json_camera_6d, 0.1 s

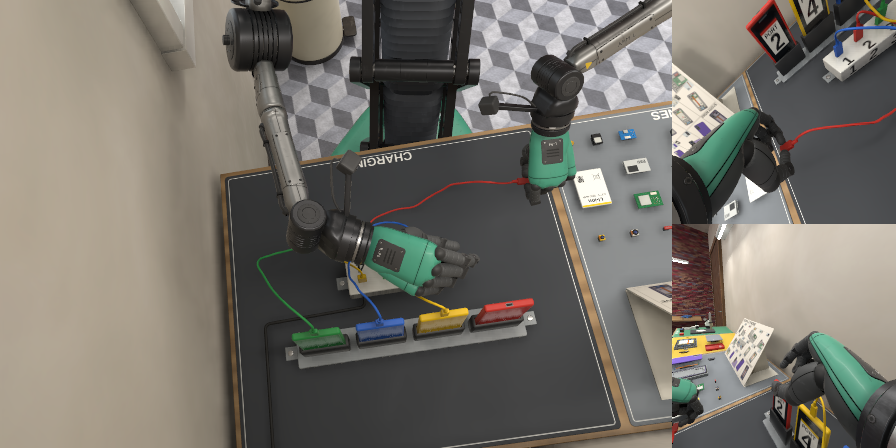R 176 40 779, 81 5 58, 52 39 -76, 13, tips 15 27 124, 15 66 125, 6 44 75, -10 40 66, -21 39 60. L 346 -75 1006, 8 23 97, -11 -97 23, 2, tips 17 -34 106, 19 -58 107, 6 -44 64, -10 -41 57, -22 -41 52. Base. Camera 1021, -10 -35 -93
{"right": {"position": [0.176, 0.040, 0.779], "rotation": [0.262, -0.920, -0.290, 0.520, 0.388, -0.761], "gripper": 0.013, "thumb": [0.015, 0.027, 0.124], "index": [0.015, 0.066, 0.125], "middle": [0.006, 0.044, 0.075], "ring": [-0.010, 0.040, 0.066], "little": [-0.021, 0.039, 0.060]}, "left": {"position": [0.346, -0.075, 1.006], "rotation": [-0.991, 0.125, 0.051, -0.110, -0.966, 0.234], "gripper": 0.002, "thumb": [0.017, -0.034, 0.106], "index": [0.019, -0.058, 0.107], "middle": [0.006, -0.044, 0.064], "ring": [-0.010, -0.041, 0.057], "little": [-0.022, -0.041, 0.052]}, "base": [0.000, 0.000, 0.000]}

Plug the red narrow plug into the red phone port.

{"right": {"position": [0.183, 0.037, 0.779], "rotation": [0.248, -0.919, -0.305, 0.520, 0.392, -0.759], "gripper": 0.013, "thumb": [0.015, 0.027, 0.124], "index": [0.015, 0.066, 0.126], "middle": [0.006, 0.044, 0.074], "ring": [-0.010, 0.040, 0.067], "little": [-0.021, 0.039, 0.060]}, "left": {"position": [0.329, -0.060, 0.964], "rotation": [-0.999, -0.015, -0.038, 0.008, -0.986, 0.165], "gripper": 0.000, "thumb": [0.018, -0.039, 0.104], "index": [0.020, -0.053, 0.105], "middle": [0.006, -0.044, 0.064], "ring": [-0.010, -0.042, 0.057], "little": [-0.021, -0.041, 0.052]}, "base": [0.000, 0.000, 0.000]}
